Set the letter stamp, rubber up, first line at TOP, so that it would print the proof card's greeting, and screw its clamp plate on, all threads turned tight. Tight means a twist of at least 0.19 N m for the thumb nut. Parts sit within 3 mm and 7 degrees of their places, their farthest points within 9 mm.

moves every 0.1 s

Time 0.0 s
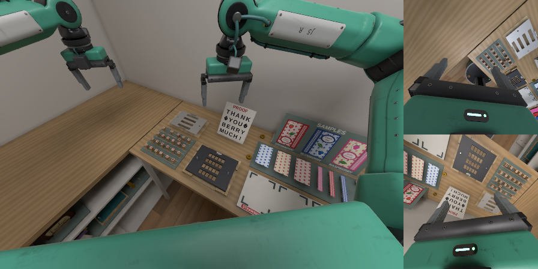C549 R518567343500600499401500489110e609526326 L408569370500600499599500512110e364526288

R501499499500500500460 L501499499
R498502499500503500460 L500499499
R493506499500508500460 L499499499
R485513499500516500460 L497499498
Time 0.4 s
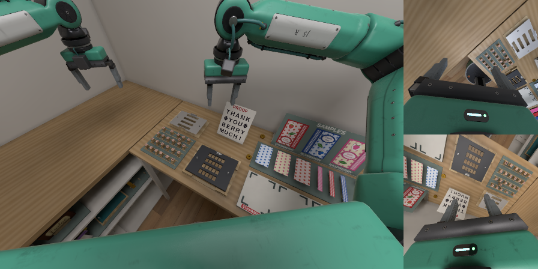C549 R517569343500600499400500495064e607526327 L408569370500600499599500512110e364526288

R477520499500524500461 L495499498
R472525500500531500500 L493499498
R468528500501534500500e471502513 L492499498
R467530499501536501500e469501512 L490499498
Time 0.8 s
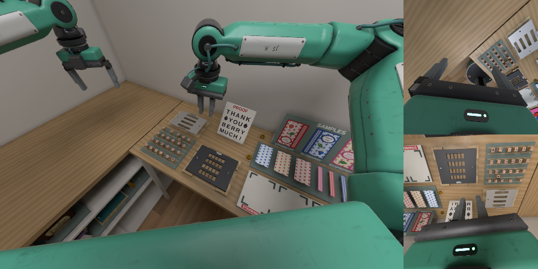C549 R505579343500600499407501537025e597526332 L405570369500600499599500512110e363526287

R468530499501536501500e469502511 L489499497
R469530500500536501500 L488499497
R469530500500536501500 L487499497
R469531500500537500500 L486499497
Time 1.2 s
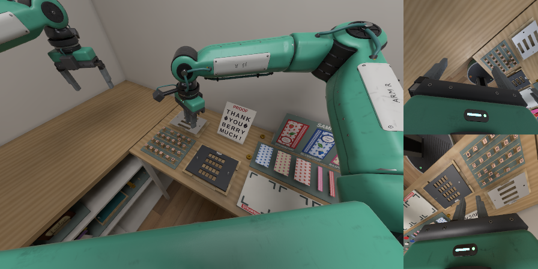C549 R489595343500600499446501584025e583528337 L399570369500600499599500512110e361527285

R470532499500537500500 L485498497
R471532499501536501500 L484498497
R472533500501536501500e468512506 L485498497
R474535500501536500500e468513505 L486499497
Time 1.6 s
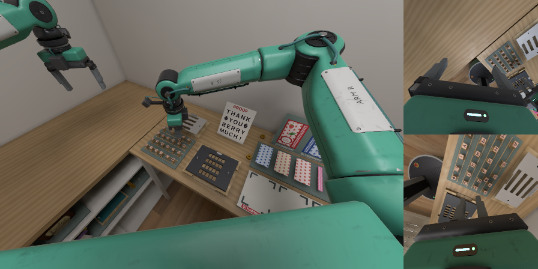C549 R478608344500600499491501600025e569533340 L392569368500600499599500512110e359529282

R476536500500536500500e469515504 L486499497
R480535500500534501500 L487499497
R484533499501531501500 L489498497
R490528499501523501500 L490498497
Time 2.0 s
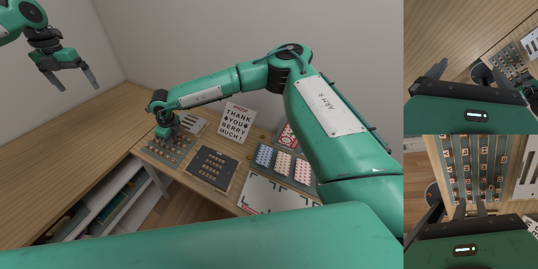C549 R468625344500600500544500590025e557539341 L386570367500600499599500512110e357530280

R496522499500512500500 L490499498
R499515499500504500500 L492499498
R500510499 L494498498
R501505500 L497498498e501497500
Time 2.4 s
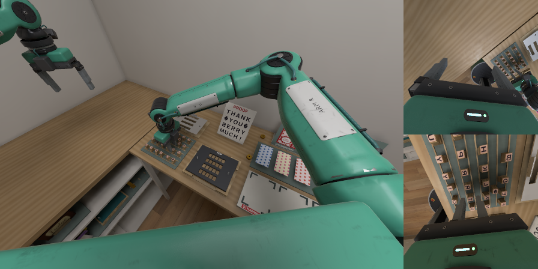C549 R467632344500600499550500586025e554544342 L382570367500600499599500512110e356530279

L499499498
L500499499
R501499499 L500499499
hold
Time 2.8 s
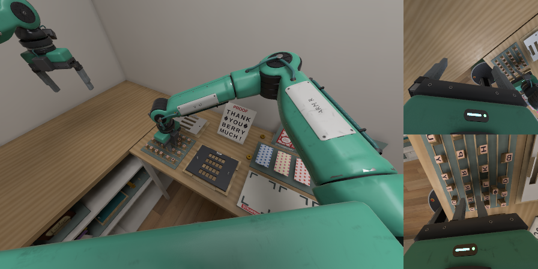C549 R467632344500600499550500586025e554544342 L381570367500600499599500512110e356529278

hold
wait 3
R502498498 L503498498
L503497498
R502499499
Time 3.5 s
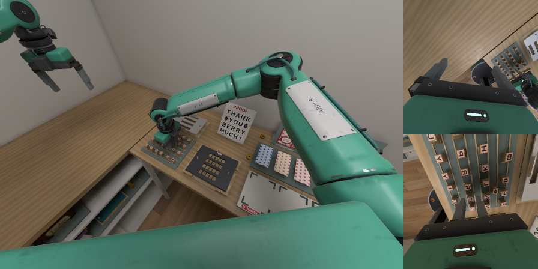C549 R467632344500600499550500587025e554544342 L381569366500600499599500512110e356529278

hold
hold
R501504498
R501509497500501500500
R501512497
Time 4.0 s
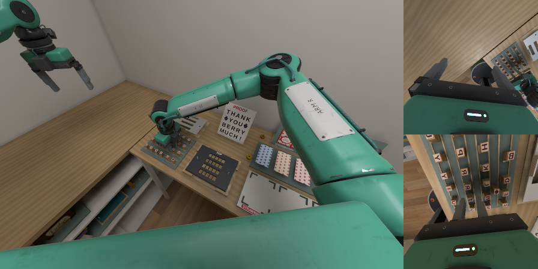C549 R467634343500600499551500586025e554545342 L381569366500600499599500512110e356529278

R501512499
R501509499
R501504499
hold
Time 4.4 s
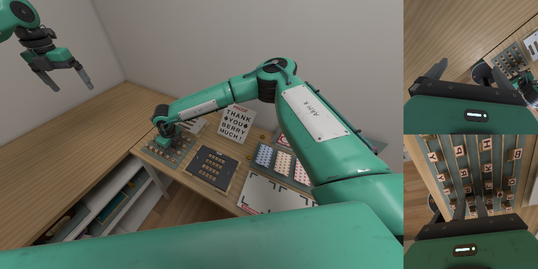C549 R467638343500600499551500586025e554547342 L381569366500600499599500512110e356529278

hold
R501499499500500500484
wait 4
R501499499500500500495
hold
hold
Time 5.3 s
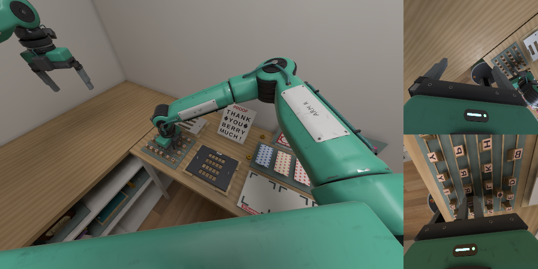C549 R467638343501600499551500586013e553548342 L381569366500600499599500512110e356529278

R501492499
R502483499
R505472498
R511465496
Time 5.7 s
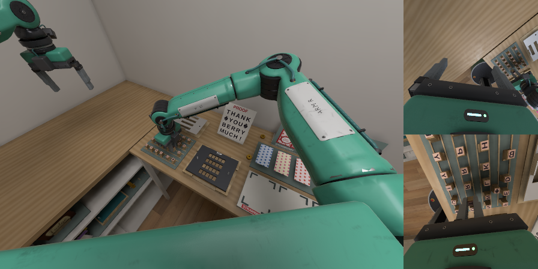C549 R467634343501600499551500586013e555544342 L381569366500600499599500512110e356529278

R528470492
R545481488e541482497
R554491486
R556497485
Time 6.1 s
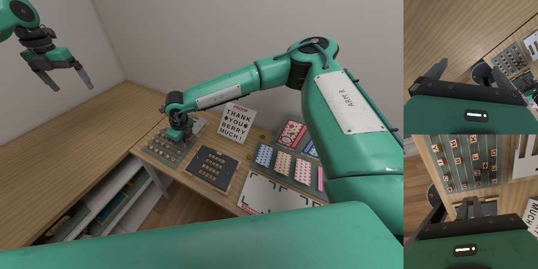C549 R484622339500600500551500586013e572535340 L381569366500600499599500512110e356529278

R556500485
R555500485500499500500
R555501485e551497485
R555501485e550498482
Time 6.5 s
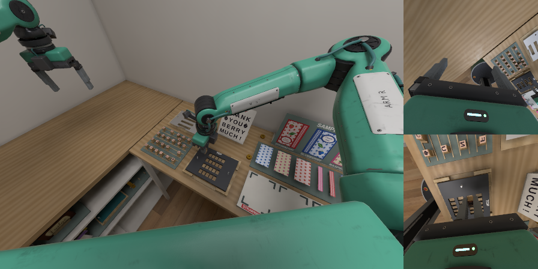C549 R507623332500600500550500586013e595534335 L381569366500600499599500512110e356529278

R550503487e546501481
R542507489
R526513493
R511517497 L501499499
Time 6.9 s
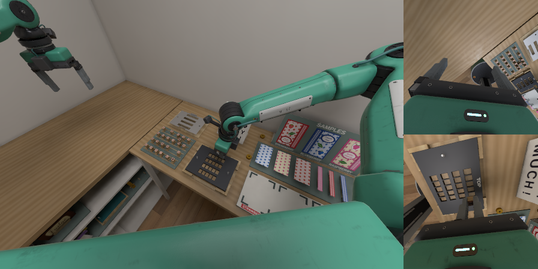C549 R524626328499600500550501586013e611535328 L381569366500600499599500512110e355529278

R503515499
R500510499
R500505499
hold
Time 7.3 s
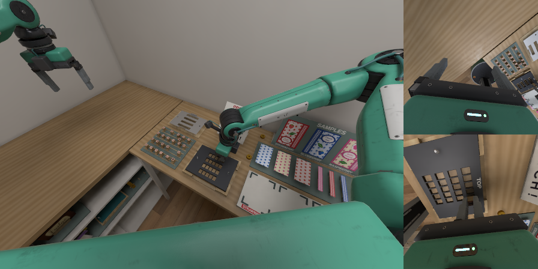C549 R525631328500600499550500586013e611538329 L381569366500600499599500512110e356529278

hold
hold
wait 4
R500500499
hold
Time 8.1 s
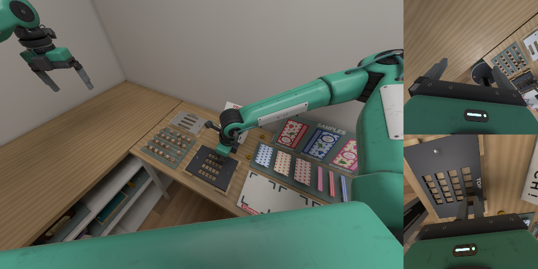C549 R525631328500600499550500586013e611539329 L381569366500600499599500512110e356529278

hold
hold
R501499499
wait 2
R501503499
R502506499
R502505500
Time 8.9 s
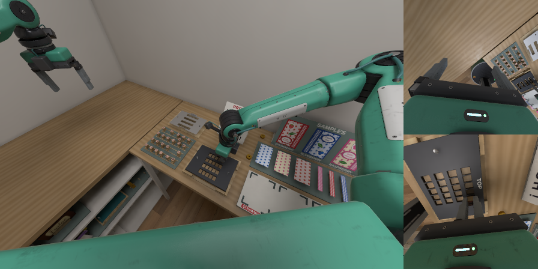C549 R525632328500600499550501587013e611539329 L381569366500600499599500512110e356529278

R501504500500501500500
R500504499
R501505499
R501503499
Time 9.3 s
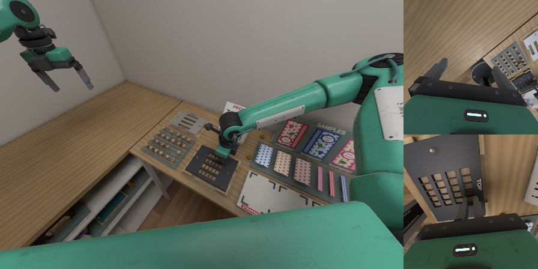C549 R525634328500600499551501586013e610541330 L381569366500600499599500512110e356529278

hold
hold
R501499499500500500510
R501499499500500500508
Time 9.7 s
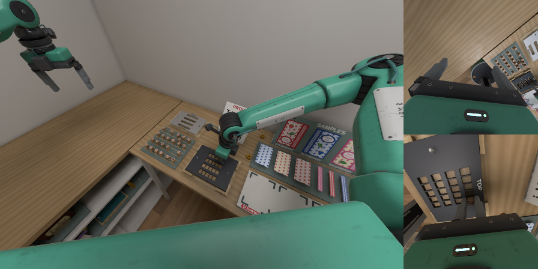C549 R525635328500600499551501586022e610541330 L381569366500600499599500512110e356529278

hold
hold
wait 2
R500493499500500500504
R499487500e498490499
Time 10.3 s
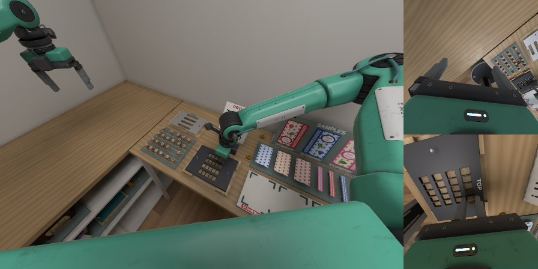C549 R525633328500600499551501586021e610540330 L381569366500600499599500512110e356529278

R489483505
R477483510
R465488517
R456495521
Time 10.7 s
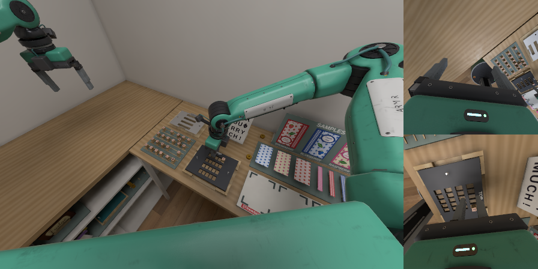C549 R513627334500600499551501586025e602536333 L381569366500600499599500512110e356529278

R452499523
R452499523e452504515
R453499522e453504512
R453499522e454507510
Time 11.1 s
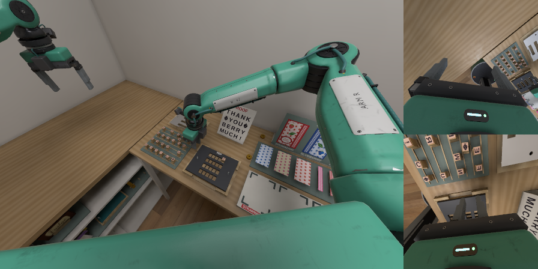C549 R492627344501600499551501586025e582538340 L381569366500600499599500512110e356529278

R453499522e453510508
R454499523e455509505
R454499523
R453498523
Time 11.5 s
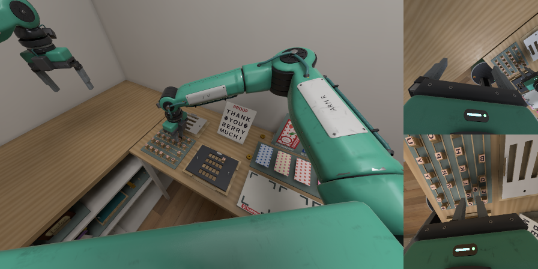C549 R471627355501600499551501586025e562542342 L381569366500600499599500512110e356529278

R453500523
R455502522
R463508518
R473516514501499500500
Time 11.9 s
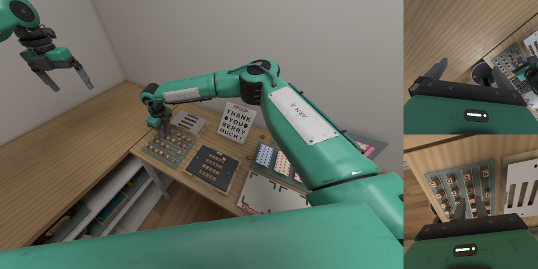C549 R453630363501600498551501586025e542548340 L382569366500600499599500512110e356529278

R486519508
R497518503
R502514500
R502509500
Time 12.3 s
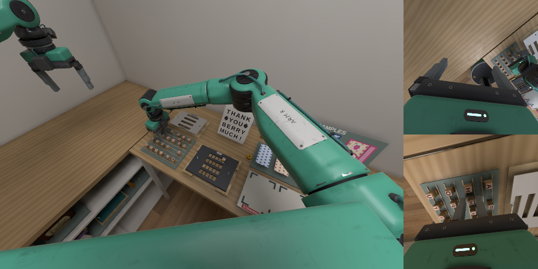C549 R451637365501600499550500587025e536554339 L382569366500600499599500512110e356529278

hold
hold
hold
R502499499
hold
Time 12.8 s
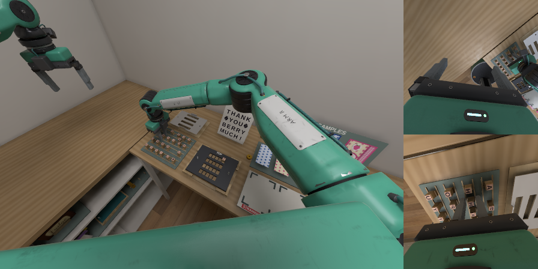C549 R451638365501600499550500587025e536554339 L382569366500600499599500512110e356529278

hold
hold
R502499499
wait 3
R501499499500500501484
hold
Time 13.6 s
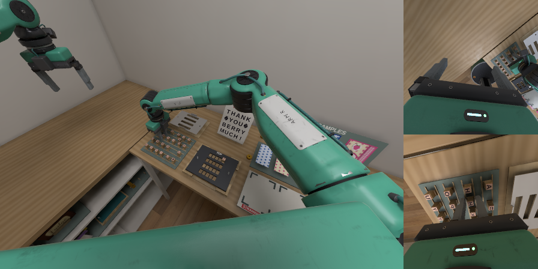C549 R451638365500600499550501587015e537554339 L382569366500600499599500512110e356529278

R501499499500500500500
hold
hold
R501499499500500500495
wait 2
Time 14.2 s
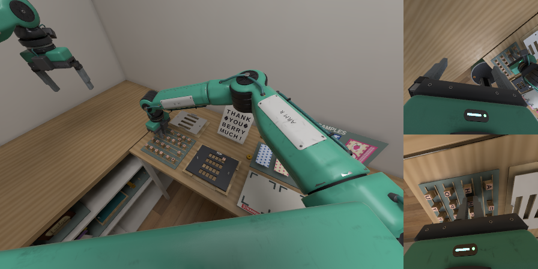C549 R451638365501600499550501587013e536555339 L382569366500600499599500512110e356529278

R502492499
R502484499
R504473497
R509467494
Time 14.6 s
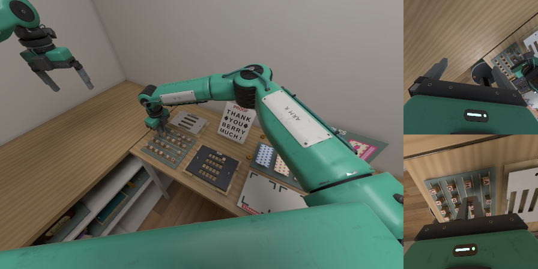C549 R452630364500600499550500587013e538551340 L382569366500600499599500512110e356529278

R525472487
R540481481
R548490477
R550497476e546487502
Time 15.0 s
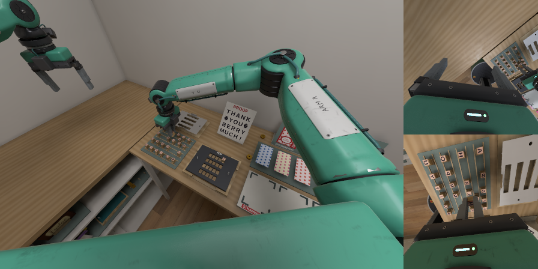C549 R468623356500600500550500587013e554542342 L382569366500600499599500512110e356529278

R550500475
R549500475
R549500475
R550500475
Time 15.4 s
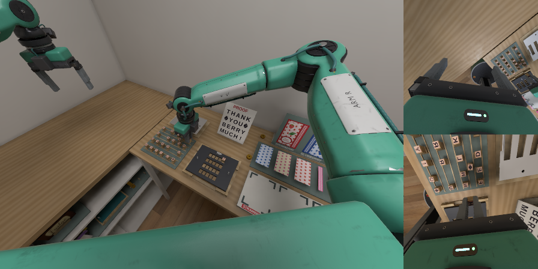C549 R489623346500600499550500587013e575537340 L381569366500600499599500512110e356529278

R550500476
R550500476e543495489
R550501476e544495486
R548501476e544497484
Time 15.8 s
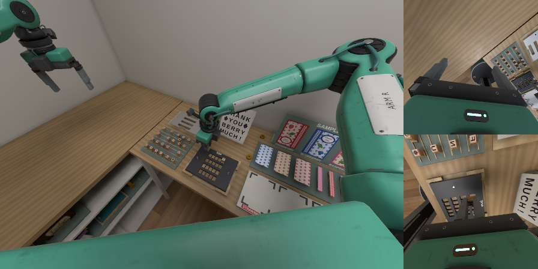C549 R510624336500600499550501587013e595535335 L381569366500600499599500512110e356529278

R542505479
R534508483
R520514490
R507516496
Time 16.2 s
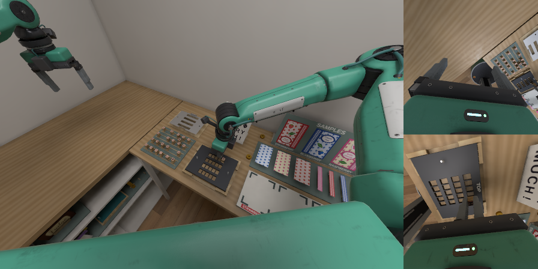C549 R522628330500600499550501587013e608537330 L381569366500600499599500512110e355529278

R501514499
R500509499
R501504499
hold
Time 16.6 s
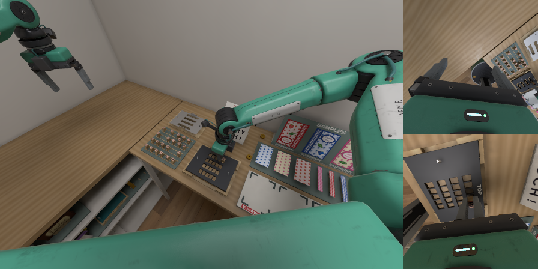C549 R522632330501600499550501587013e607540331 L381569366500600499599500512110e356529278

hold
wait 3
R500499499
hold
R500500499
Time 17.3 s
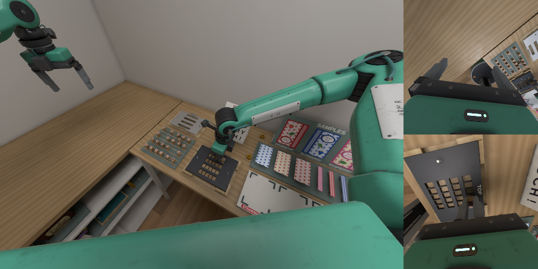C549 R522632330500600499550501587013e607540331 L381569366500600499599500512110e356529278

hold
hold
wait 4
R501501499
R501503499500501500500
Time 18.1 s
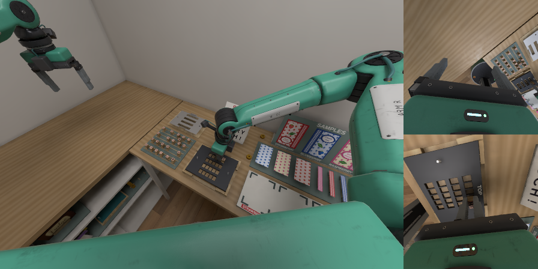C549 R522632330501600499550501586013e607540331 L381569366500600499599500512110e356529278

R501504499
R500504499
R500504499
R501504499
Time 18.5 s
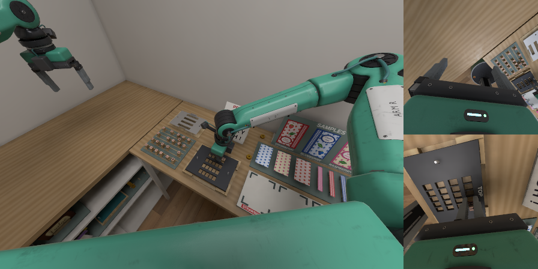C549 R522634330501600499551501586013e607541332 L381569366500600499599500512110e356529278

R501502499
hold
hold
R501500499501500500510
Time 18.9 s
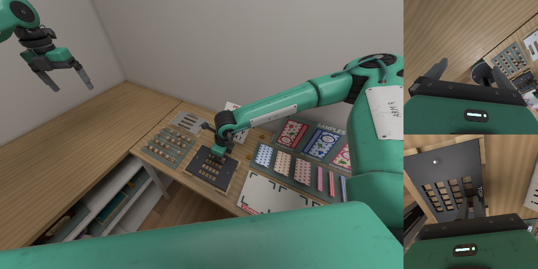C549 R522635330501600499551501586015e607542332 L381569366500600499599500512110e356529278

R501500499501500500508
hold
hold
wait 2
R501492499500500500504e500494499
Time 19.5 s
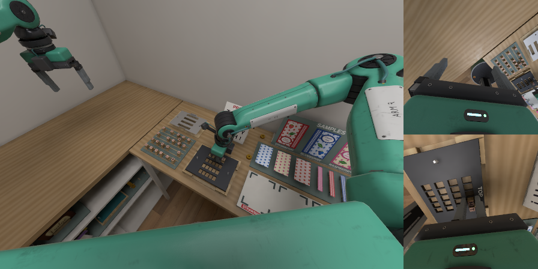C549 R522635330501600500551500586021e607542332 L381569366500600499599500512110e356529278

R499485500e498490499
R488482507e491490503
R476484515e480492508
R465489523
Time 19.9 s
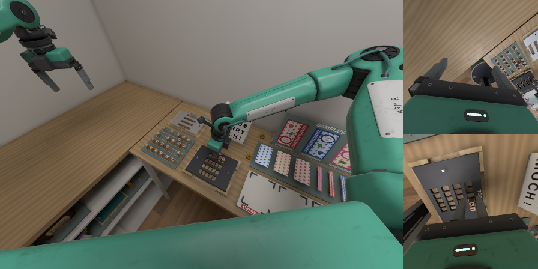C549 R516628334501600499551500586025e602537333 L381569366500600499599500512110e356529278

R458495528
R455499529
R455499529500500501500
R455499529
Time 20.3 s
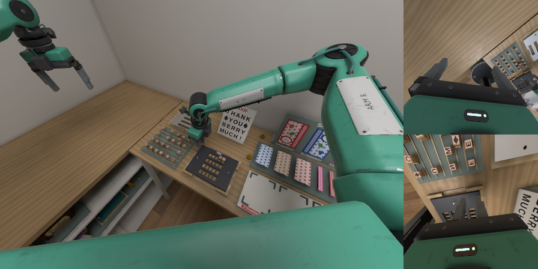C549 R497627346501600499551501586025e584539339 L381569366500600499599500512110e356529278

R455499529e452508509
R455499529e453507506
R455499530
R455499530
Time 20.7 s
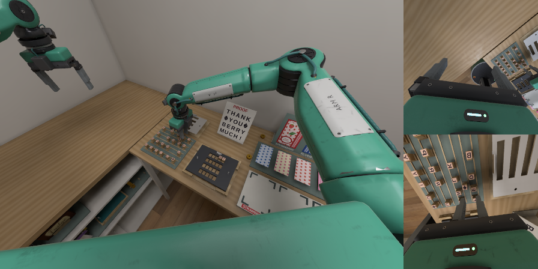C549 R477627359501600498551501586025e564542342 L381569366500600499599500512110e356529278

R455499530
R455500530
R457501529
R463507525
